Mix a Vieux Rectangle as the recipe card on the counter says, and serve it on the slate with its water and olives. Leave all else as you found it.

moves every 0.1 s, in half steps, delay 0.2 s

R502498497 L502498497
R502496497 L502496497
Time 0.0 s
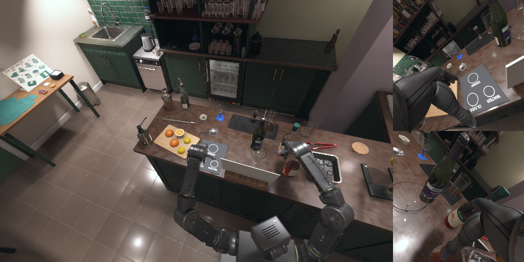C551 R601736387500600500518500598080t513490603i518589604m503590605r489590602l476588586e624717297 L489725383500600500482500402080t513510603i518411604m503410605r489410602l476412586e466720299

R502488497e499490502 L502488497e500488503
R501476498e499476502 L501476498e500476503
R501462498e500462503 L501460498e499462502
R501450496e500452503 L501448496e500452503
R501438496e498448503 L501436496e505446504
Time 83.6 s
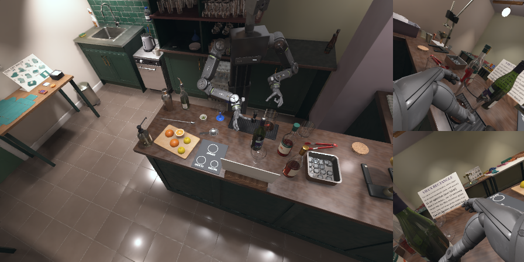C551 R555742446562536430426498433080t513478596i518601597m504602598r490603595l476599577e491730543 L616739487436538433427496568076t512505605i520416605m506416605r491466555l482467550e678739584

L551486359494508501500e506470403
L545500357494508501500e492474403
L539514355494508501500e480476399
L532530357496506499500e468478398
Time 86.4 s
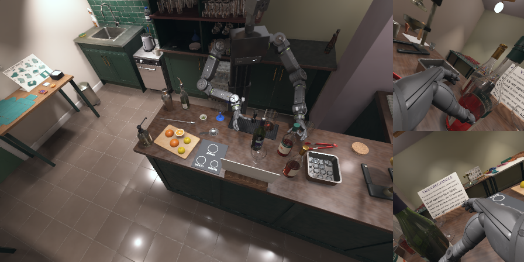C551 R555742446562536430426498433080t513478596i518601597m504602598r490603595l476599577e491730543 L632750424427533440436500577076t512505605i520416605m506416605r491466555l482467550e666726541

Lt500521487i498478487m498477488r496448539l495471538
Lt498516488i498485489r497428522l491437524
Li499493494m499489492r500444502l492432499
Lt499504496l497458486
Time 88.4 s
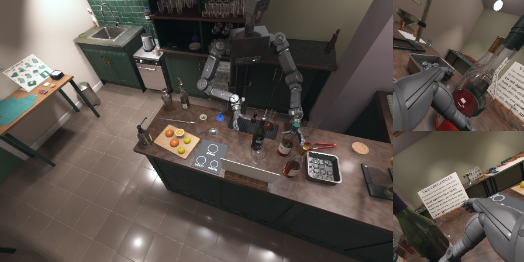C551 R555742445562536430426498433080t513478596i518601597m504602598r490603595l476599577e491730543 L622754416427533440436500577080t512526594i517398596m504396597r489397594l477403579e652725532

L483506490t500496503m500505503r500506503l500505504
Lt500496503i500505503m500505503r500506503l499506504
Lt500496503i500504503m500504503r500505503l499506504
Lt500495502i500504503m500504503r500504503
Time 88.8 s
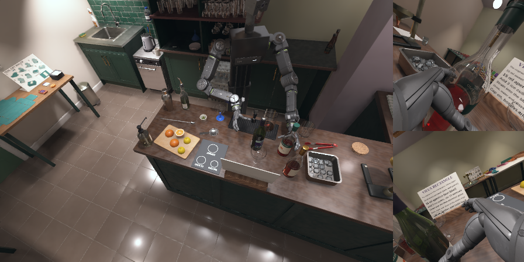C551 R555742446562536430426498433080t513478596i518601597m504602598r490603595l476599577e491730543 L617756412427533440436500577080t512522597i517405601m504403601r489403598l477410584e645722528

Lt500496502i500506503m500505503r500504502l500503502
Lt500495503i500503501m500505502r500505502l501504502
Lt500496502m500506501r500506501
Lt501494503m500505500l500504502
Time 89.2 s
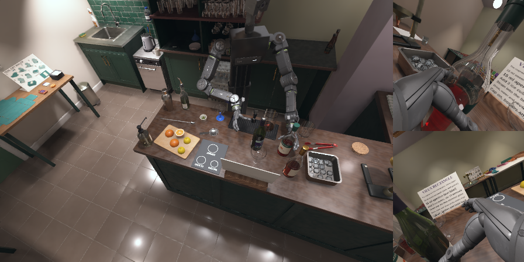C551 R555742445562536430426498433080t513478596i518601597m504602598r490603595l476599577e491730543 L618756412427533440436500577080t512516600i517409603m504409605r489409601l476416588e645722528

Lt501498501m500505500r500505500l500504502
L496498505m500505500r500505500l500504502
Lm500505500r500505500l500504502
Lm500505500r500505500l500504501
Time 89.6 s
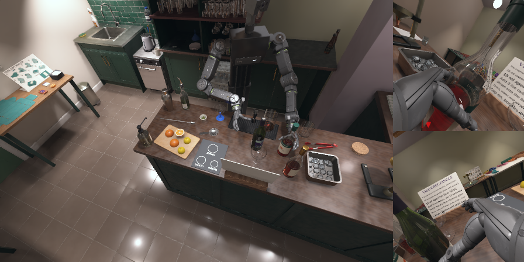C551 R555742446562536430426498433080t513478596i518601597m504602598r490603595l476599577e491730543 L618756412427533440436500577080t512515602i517410604m504415605r490415602l477421590e645722528

Lm500505500r500505500l500499500
Lm500505500r500505500
Lm500505500r500505500
Lm500505500r500505500
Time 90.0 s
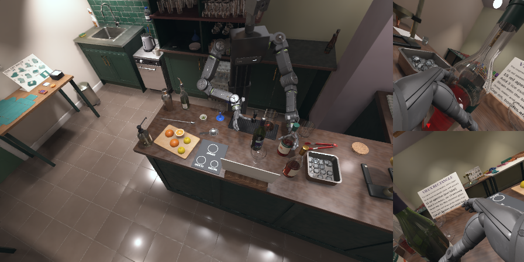C551 R555742446562536430426498433080t513478596i518601597m504602598r490603595l476599577e491730543 L618756412427533440436500577080t513516601i517411604m504421605r490421602l477423591e645722528

Lt500483505i500507502m500503500r500501500
Lt501457504i500520504m500509499r500499500
Lt503434495i500532503m500516498
Lt504431490i500535502m500519497r500507500
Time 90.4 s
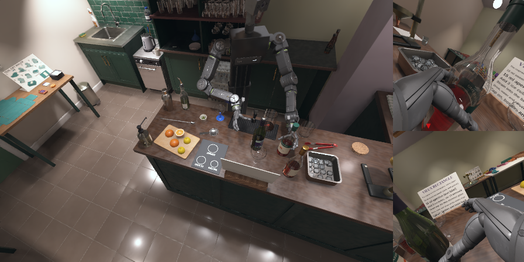C551 R555742446562536430426498433080t513478596i518601597m504602598r490603595l476599577e491730543 L618756412427533440436500577080t513514602i517413605m504424605r490424602l477422591e645722528

Li499536501m500521496r500512500l500501500
Li499536501
Li499537501r501507500
Lr501505500l500498499
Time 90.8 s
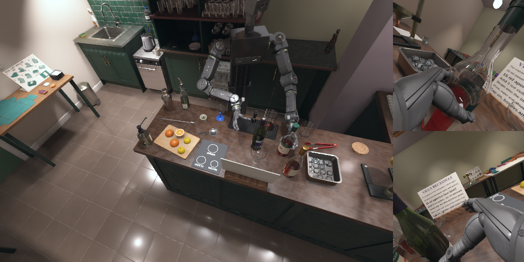C551 R555742446562536430426498433080t513478596i518601597m504602598r490603595l476599577e491730543 L618756412427533440436500577071t513503604i517414605m504424605r489424602l477423591e645722528

hold
hold
Lt503440488i500536501r500507500
Rt500500501i500499501
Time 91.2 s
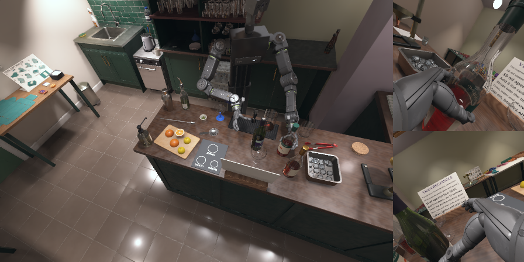C551 R555742446562536430426498433080t513478596i518601597m504602598r490603595l476599577e491730543 L617756412427533440436500577071t513503604i517414605m504424605r490424602l477423591e645722528

Rt500503503i501496503m500498502r499492503l500498502
Rt501506505i501492506m501494505r499459502l501482510
Rt501510505i502490506m501490506r501436480l504449506
Rt502509505i501491505m501490506r502444463l506438482
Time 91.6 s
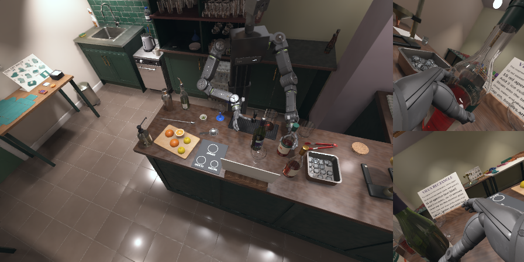C551 R555742446562536430426498433080t513479598i518599598m504601599r489598597l476597578e491730543 L617756412427533440436500577071t513503604i517414605m504424605r490424602l477423591e645722528

Rt499506502m501493503r502472461l505456463
Rt499503501r501493480l503483467 Lt503441489i499536501l499499500
Rl500498487
Rr500500498l500500498
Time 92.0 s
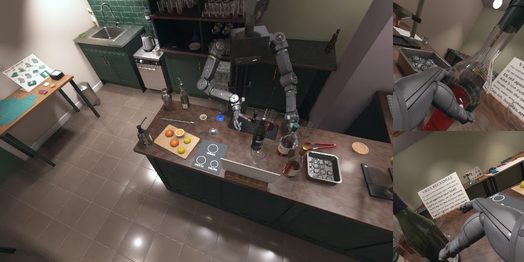C551 R555742446562536430426498433080t513489603i520590604m505590605r491534561l482533559e491730543 L618756412427533440436500577071t513503604i517414605m504424605r490424602l477423591e645722528

Rr500500498l500500498
hold
Rr500500498
hold
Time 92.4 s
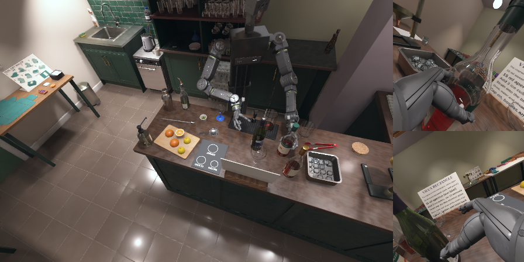C551 R555742446562536430426498433080t513490603i520589604m505590605r491534558l482533552e491730543 L618756412427533440436500577071t513503604i517414605m504424605r489424602l476422591e645722528

hold
Rr500500499 L498488503
L498474503
L491454509500502500500t503442489i500536501m500520496l501501500
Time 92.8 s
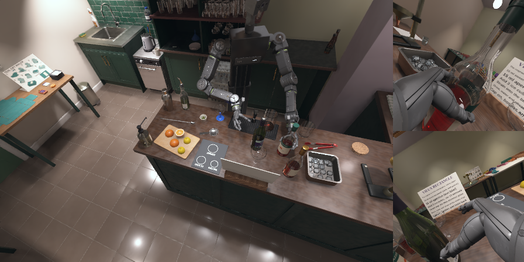C551 R555742446562536430426498433080t513490603i520589604m505590605r491534556l482533550e491730543 L618756412427533440436500577071t513503604i517414605m504424605r489424602l476422591e645722528

Rt500504501i500499500m500498500 L484432518500504500500
R494488505t500512501i500494501m500493500 L465420544499508502500i500536501r501509500l500502501e557504524
R485478504498500499500t500515501i500489501m500487500 L447418570500514503500i500536501l499499500e560510533
R470458498497500498500t500508500i500487500m500487500 L433422595501520506500e567510541
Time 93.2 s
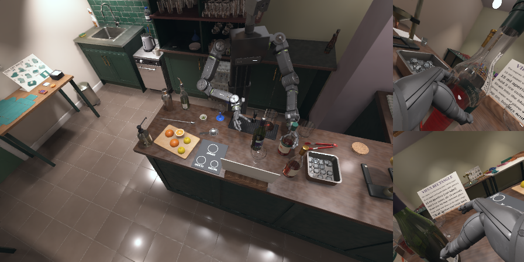C551 R555742445562536431426498433080t513491603i519588605m505589605r491534556l482533550e490730544 L616750413427534441437500578071t509503604i517415605m503424605r489423602l477422590e651724531

R453436493494500495500t500506500i500494500m500494500 L432424611503524507500t508442490i499535501l500503501e570506543
R441410497492500494500i500496500m500495500 L427432618504526508500e564504541
R433390503490500493500t500508500l500500499 L419442619503526510500e546508536
R441374519490500493500t500501500i501500500m500499500 L402458612501524508500t508442490i499535501l500498499e518514526
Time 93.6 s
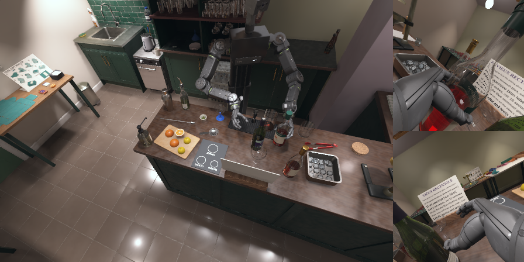C551 R550735444563533430426498433059t513504604i519575605m505576605r491534556l482533550e485726544 L606738428420532448445497583071t509503604i517415606m503424605r489423602l476422591e663726539

R457368538489498492500i501499500m500499500 L387470601500524507500e493522517
R483374561489498492500l501500500 L374480589498522506500e468528506
R510384581489496492500 L367488581499520504500t509442490r501507500l501500500e448532500
R539398593489496492500 L369494571499518504500e439532495
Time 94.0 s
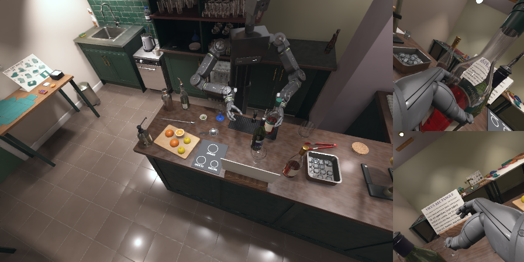C551 R541714447564527428426497433055t513506604i520574605m505574605r491534555l482533550e475718545 L590731446413529460457494590071t510503604i516415605m503424605r489424602l476421590e664730543

R563410597489494492500 L379496561499516504500e435528495
R577422588487494491500 L403498548498512503500e444522496
R583432573485492489500 L431498534499508502500
R574446548487492491500 L462496522i500535501r500506501
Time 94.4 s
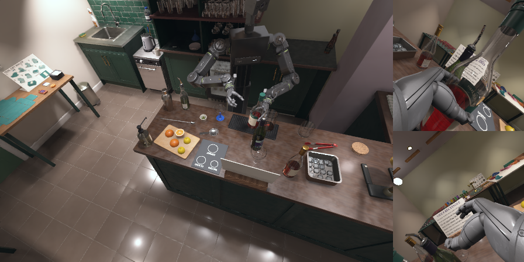C551 R547697462567519428428496431055t513506604i520574605m505573605r491534555l482533550e475716544 L568731457409526468466494594071t512503604i516415605m503425605r489424602l477421590e653736543

R554458524490494490500 L483496513500504500500
R533472509493496493500
Lm501519497r501511500
hold
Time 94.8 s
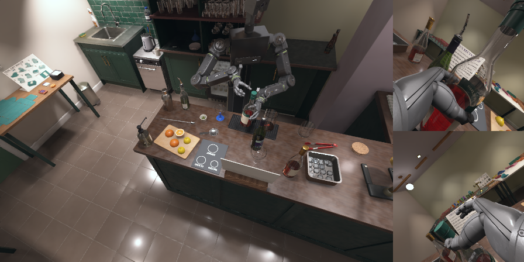C551 R558688469570511430430495429055t513506604i520574605m505573605r491534555l482533550e482719540 L561731461408526471469494595071t512503604i516415605m503425605r488424603l477421590e650737543

hold
hold
hold
hold
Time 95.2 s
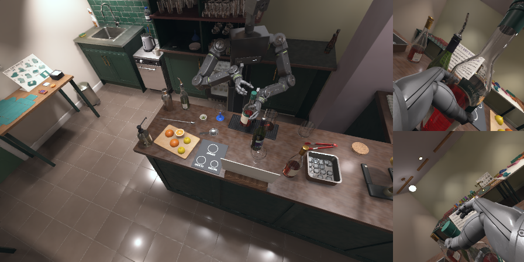C551 R559687469571509430430496429055t513506604i520574605m505573605r491534555l482533550e483719539 L561731461408526471469494595071t512504604i516415605m503425606r489424603l477421590e650737543

hold
L505494504
R503498507
L505494504
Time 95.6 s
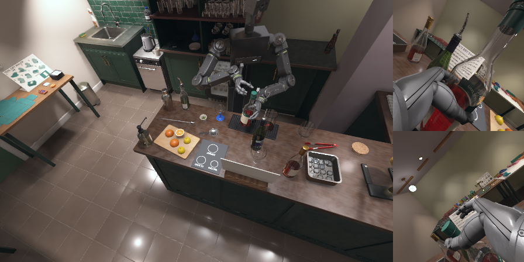C551 R559687469571509430430496429055t513506604i520574605m505573605r491534555l482533550e483719539 L561731461408526471469494595071t512504604i516415605m503425606r489424603l477421590e650737543

hold
Lt506443490i501535501
hold
hold
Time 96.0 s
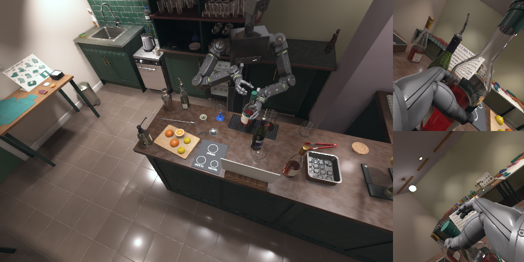C551 R559687469571509430430496428055t513506604i520574605m505573605r491534555l482533550e483719539 L561731461408526471469494595071t512504604i516415605m503425606r489424603l477421590e651737543

hold
hold
hold
hold
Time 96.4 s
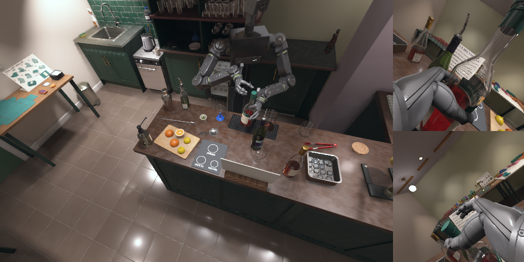C551 R559687469571509430430496428055t513506604i520574605m505573605r491534555l482533550e483719539 L561731461408526471469494595071t512503604i517415605m503425606r489424603l477421590e651737543

hold
hold
hold
R505500494501500498500
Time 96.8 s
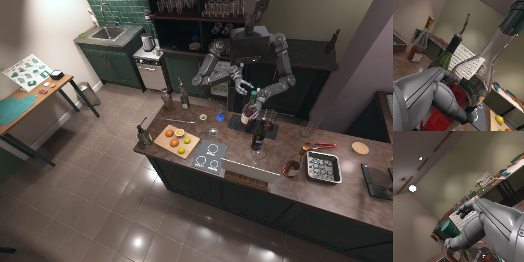C551 R559687469571509430430496428055t513506604i520574605m505573605r491534555l482533550e483719539 L561731461408526471469494595071t512503604i517415605m503425606r489424603l477421590e651737543

R513500482501500496500
R524502470e525500479
R532502466502500497500
R536502464
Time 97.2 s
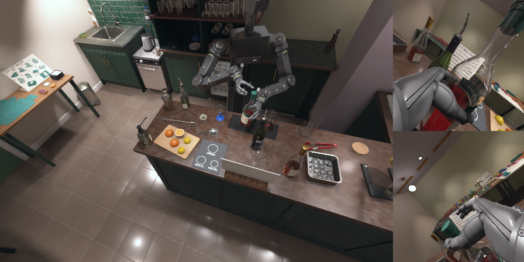C551 R560688467571508430430497428055t513506604i520574605m505573605r491534555l482533550e485720538 L561731461408526471469494595071t512503604i517415605m503425606r489424603l477421590e651737543

R536502467t500504500i500498500m500497500
R534502473t500506500i500496500m500495500
R530500480i500496500m500495500
R518500489t500505500i500495500m500495500
